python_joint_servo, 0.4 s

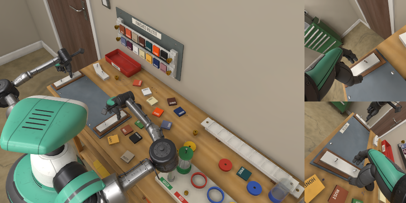R joints 115 17 -95 100 104 -50 -8, 427 148 72, 3 0 -100, 3 100 0, 48, tips 15 16 124, 24 78 125, 6 78 125, -10 41 60, -22 40 54. L joints 129 99 -106 107 52 -101 89, 411 598 71, 1 -1 -100, -4 -100 1, 48, tips 15 -16 124, 23 -78 125, 6 -78 125, -10 -41 60, -21 -40 53. Torso joints 164. Base. Camera 29 -589 1042, 45 51 -73, 74 -67 -1
right.servo_j([2.009, 0.299, -1.656, 1.741, 1.820, -0.866, -0.141])
right.gripper.move(0.048)
right.move_thumb(0.015, 0.016, 0.124)
right.move_index(0.024, 0.078, 0.125)
right.move_middle(0.006, 0.078, 0.125)
right.move_ring(-0.010, 0.041, 0.060)
right.move_little(-0.022, 0.040, 0.054)
left.servo_j([2.247, 1.721, -1.845, 1.865, 0.904, -1.767, 1.556])
left.gripper.move(0.048)
left.move_thumb(0.015, -0.016, 0.124)
left.move_index(0.023, -0.078, 0.125)
left.move_middle(0.006, -0.078, 0.125)
left.move_ring(-0.010, -0.041, 0.060)
left.move_little(-0.021, -0.040, 0.053)
torso.move(0.164)
base.move(0.000, 0.000, 0.000)

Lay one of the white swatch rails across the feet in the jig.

right.servo_j([2.065, 0.482, -1.685, 1.768, 1.780, -0.890, 0.007])
right.gripper.move(0.057)
right.move_thumb(0.015, 0.011, 0.124)
right.move_index(0.024, 0.083, 0.125)
right.move_middle(0.006, 0.082, 0.125)
right.move_ring(-0.010, 0.039, 0.065)
right.move_little(-0.021, 0.040, 0.057)
left.servo_j([2.239, 1.561, -1.840, 1.915, 0.983, -1.735, 1.542])
left.gripper.move(0.057)
left.move_thumb(0.015, -0.011, 0.124)
left.move_index(0.023, -0.082, 0.125)
left.move_middle(0.006, -0.082, 0.125)
left.move_ring(-0.010, -0.039, 0.065)
left.move_little(-0.021, -0.039, 0.059)
